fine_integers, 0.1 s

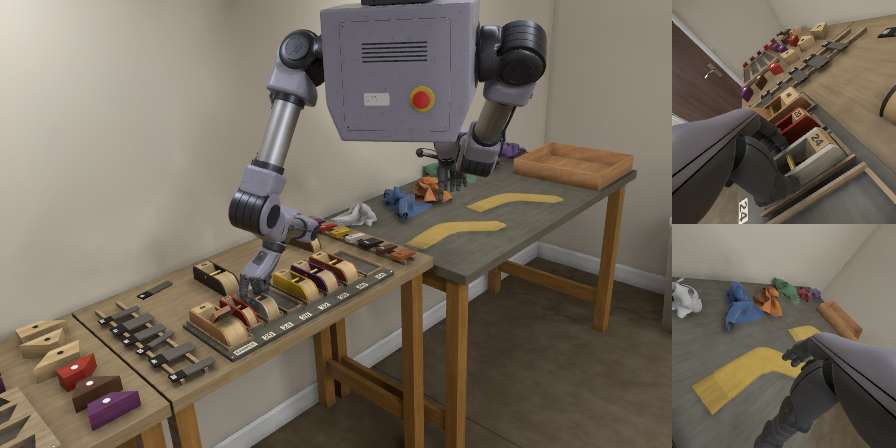R 628 -9 1017, -6 4 -100, 99 -11 -6, 96, tips 15 -12 123, 26 105 124, 5 106 125, -16 106 122, -40 102 103. L 64 424 903, -1 0 -100, 87 -50 -1, 31, tips 15 -23 124, 22 -69 126, 5 -69 125, -12 -43 56, -28 -40 51. Base. Camera -1220 -233 1698, 88 29 -39, 28 -96 -6
62792,-878,101741,-22853,-20516,169,9600,1500,-1204,12307,2592,10542,12444,500,10633,12532,-1610,10618,12174,-3972,10202,10319,6403,42406,90316,-27128,-15668,116,3103,1527,-2323,12425,2247,-6941,12580,500,-6910,12514,-1174,-4254,5600,-2775,-4014,5052,0,0,0

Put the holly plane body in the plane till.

62760,-895,101725,-22852,-20514,180,9600,1499,-1201,12307,2592,10539,12445,500,10631,12533,-1610,10615,12175,-3972,10200,10320,6350,42424,90271,-27155,-15693,86,1614,1930,-5224,11425,2147,-5342,12080,500,-5611,12014,-1163,-4258,5592,-2733,-3940,5103,-8,7,1
